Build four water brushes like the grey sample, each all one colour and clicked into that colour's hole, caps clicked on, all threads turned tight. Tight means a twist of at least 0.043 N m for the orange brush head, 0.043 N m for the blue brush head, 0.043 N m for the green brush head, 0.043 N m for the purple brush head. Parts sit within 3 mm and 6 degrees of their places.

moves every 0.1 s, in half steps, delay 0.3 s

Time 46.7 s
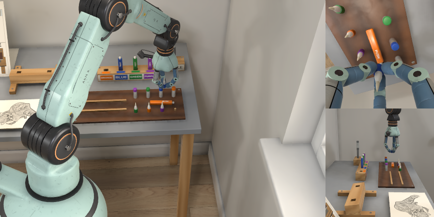C545 R505776567500600500564500577009t500487646i510506645m490506646e464664509

R459492537500390500500
R457492537500390500500
R457490537502390500500
R459490537502390500500
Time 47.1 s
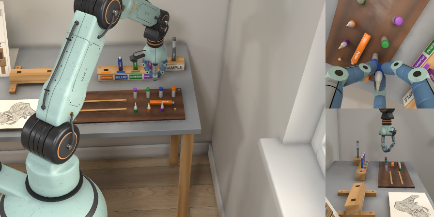C545 R496774575500600500486500599009t500487646i510506646m490506646e460664512

R459490537500390500500
R457490539500390500500
R455490541502388502500m513490492
R455490543502390502500
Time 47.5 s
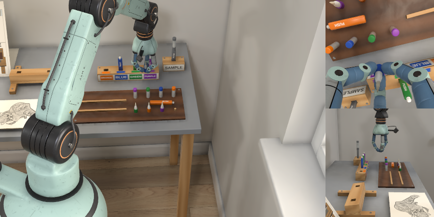C545 R486772583501600500418500557009t500487646i510506646m490506646e456665515

R453490545502390500500
R449490547502390500500
R449490547500400500500
R451492545500410500500
